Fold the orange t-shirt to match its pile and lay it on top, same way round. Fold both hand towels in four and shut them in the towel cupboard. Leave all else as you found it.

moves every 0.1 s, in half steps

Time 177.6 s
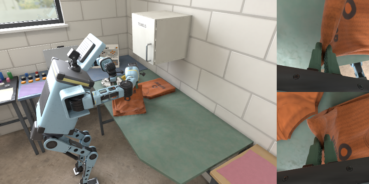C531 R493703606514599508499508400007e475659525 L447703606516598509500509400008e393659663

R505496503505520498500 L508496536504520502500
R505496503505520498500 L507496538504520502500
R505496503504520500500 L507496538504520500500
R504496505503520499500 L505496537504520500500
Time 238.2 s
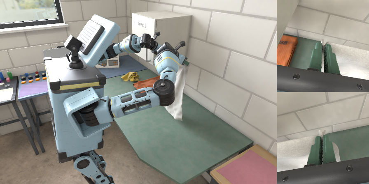C531 R576609518573554541549501413004e527604422 L550609565573555540548500412007e446607576

R497526494 L493524496
R486528488 L482528492
R483528489e502506483 L482528492
R483530489 L483528493
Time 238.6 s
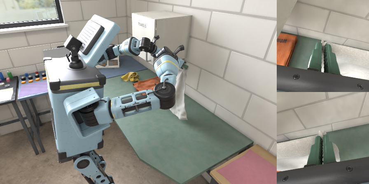C531 R574615516574554541548501413004e528607420 L548615564574554540548500412007e444611578

R483528489 L482530492
R480530487497502501500 L476530489
R475528484 L471526486499498502500
R469526481499500502500 L468526484
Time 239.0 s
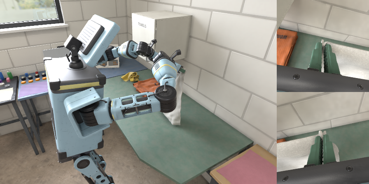C531 R569621514574554540548500412004e528609416 L543621561573554541548500413007e442614580

R469526481498500504500 L468528484498500504500
R471528482498502504500 L470526484
R471528482498502504500 L470526484e490504510
R471526482 L469528485500500504500
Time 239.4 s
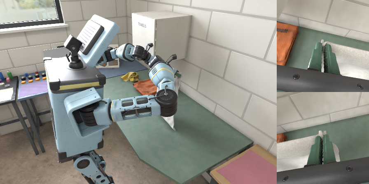C531 R563627510572556540548501412004e529612412 L537627557573556540548500412007e439616583

R471526482 L469526485
R471526482498502504500 L469526485498498504500
R471528482 L470528484498498504500
R468530483495500504500 L468530483498500504500
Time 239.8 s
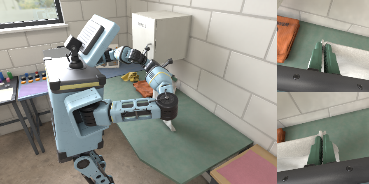C531 R556632506571558540548501412004e529614409 L530633554571558540549500413007e437619585

R467534482495500504500e501504489 L467534482497500505500
R467534482497502505500 L466534483496500507500
R469534481496502507500 L466534483496500507500
R469532481496500507500 L467532482497498505500
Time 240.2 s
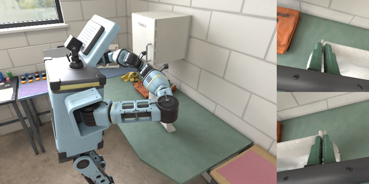C531 R549640502569562538548500412004e530616407 L523640550569562538548500412007e436622587

R467534482496500507500 L467534482499498506500
R467534482497502505500 L468534483498500508500
R467534482497502505500 L467536482496500507500
R467534482496500507500 L466536483496500507500
